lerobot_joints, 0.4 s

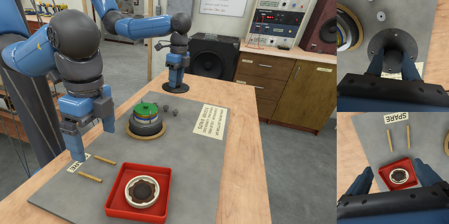R joints 25 10 103 0 -113 -16, 451 -385 1005, 0 0 -100, 16 99 0, 94. L joints -20 28 74 0 -102 -6, 573 37 997, 1 0 -100, 44 90 1, 40. Torso joints 825. Base. Camera 655 -673 1287, -12 84 -52, 98 18 7
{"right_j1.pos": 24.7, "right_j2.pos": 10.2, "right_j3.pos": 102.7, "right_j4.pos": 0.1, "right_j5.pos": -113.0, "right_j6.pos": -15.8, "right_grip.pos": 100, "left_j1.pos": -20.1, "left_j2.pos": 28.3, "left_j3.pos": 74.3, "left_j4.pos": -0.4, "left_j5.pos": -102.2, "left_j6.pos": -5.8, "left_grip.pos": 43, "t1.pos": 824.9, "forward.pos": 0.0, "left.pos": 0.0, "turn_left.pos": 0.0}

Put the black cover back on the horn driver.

{"right_j1.pos": 24.7, "right_j2.pos": 10.2, "right_j3.pos": 102.8, "right_j4.pos": 0.1, "right_j5.pos": -113.0, "right_j6.pos": -15.8, "right_grip.pos": 100, "left_j1.pos": -31.4, "left_j2.pos": 28.1, "left_j3.pos": 75.0, "left_j4.pos": -0.1, "left_j5.pos": -103.0, "left_j6.pos": -7.9, "left_grip.pos": 32, "t1.pos": 824.9, "forward.pos": 0.0, "left.pos": 0.0, "turn_left.pos": 0.0}
